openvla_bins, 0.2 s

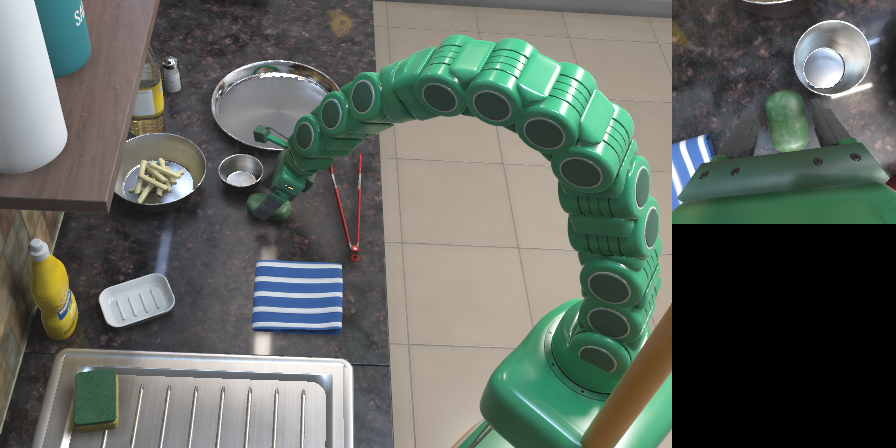R -138 -51 1590, -55 49 68, 13 -75 65, 70. Camera 1231, 7 -64 -76

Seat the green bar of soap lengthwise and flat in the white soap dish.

127 132 132 128 128 128 190
